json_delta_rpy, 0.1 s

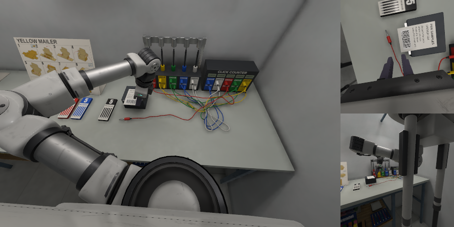R 640 180 125, 0 35 -94, 100 4 1, 23. Base. Head 4 54. Camera 243 5 584, 59 4 -81, 6 -100 0

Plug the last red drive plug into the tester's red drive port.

{"arm": {"position": {"x": -6.1, "y": 15.1, "z": -13.0}, "rotation": {"roll": -0.3, "pitch": -0.1, "yaw": 1.8}}}
